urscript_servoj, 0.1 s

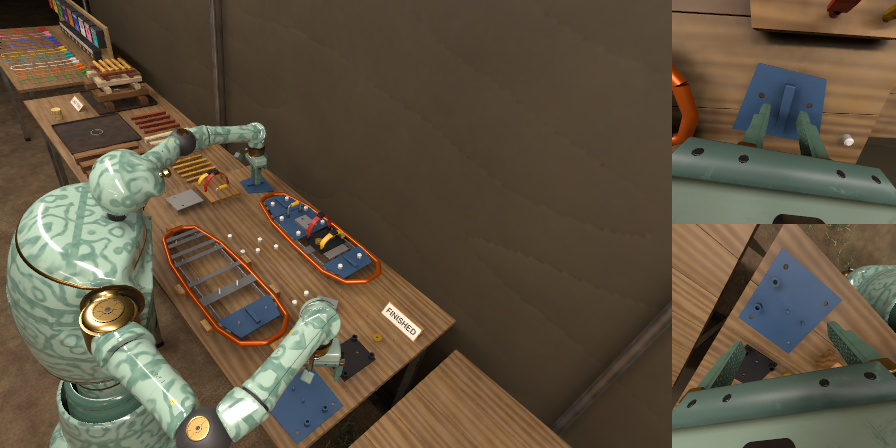R joints 102 66 -75 102 -134 129 96, 511 -372 934, 0 0 -100, -96 27 0, 110. L joints 110 60 -105 47 131 -102 31, 565 590 853, -1 0 -100, -21 98 0, 36. Torso joints 202. Base. Camera 283 -866 1829, 33 71 -62, 94 -33 12
servoj([1.7846, 1.1435, -1.3125, 1.7739, -2.3466, 2.2431, 1.6712]) # right
rq_move(0) # right
servoj([1.9217, 1.0398, -1.8399, 0.8254, 2.2841, -1.7754, 0.5370]) # left
rq_move(172) # left
set_torso([0.202])
set_base([0.000, 0.000, 0.0000])

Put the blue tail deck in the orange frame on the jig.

servoj([1.8890, 1.0406, -1.8347, 0.8299, 2.2652, -1.7321, 0.5250]) # left
set_base([0.000, 0.000, -0.0006])
